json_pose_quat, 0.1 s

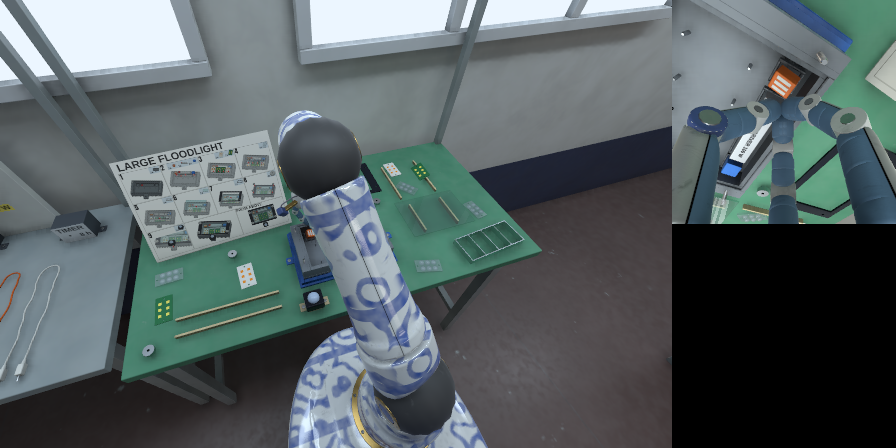R 551 42 901, 1 0 -100, 100 1 1, 1, tips 0 -11 145, 8 1 145, -5 2 145. Base. Camera 14 129 1537, 61 -19 -77, -29 -96 0
{"arm": {"position": [0.551, 0.042, 0.901], "rotation": [0.002, 0.703, 0.711, 0.004], "gripper": 0.001, "thumb": [0.000, -0.011, 0.145], "index": [0.008, 0.001, 0.145], "middle": [-0.005, 0.002, 0.145]}, "base": [0.000, 0.000, 0.000]}

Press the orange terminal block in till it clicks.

{"arm": {"position": [0.551, 0.052, 0.902], "rotation": [0.001, 0.703, 0.711, 0.005], "gripper": 0.000, "thumb": [0.000, -0.012, 0.145], "index": [0.007, 0.001, 0.144], "middle": [-0.005, 0.001, 0.145]}}
